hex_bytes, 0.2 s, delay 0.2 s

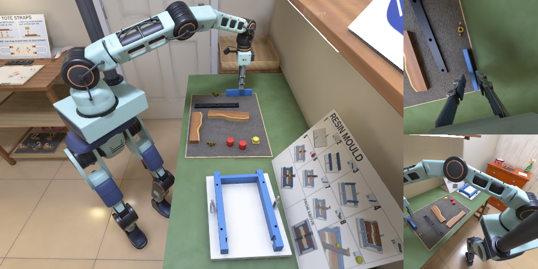R 180 622 1014, 1 100 0, 3 0 100, 32. Base. Camera 709, -3 70 72, 100 4 0

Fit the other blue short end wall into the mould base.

7FC803806800800800C4B800800800
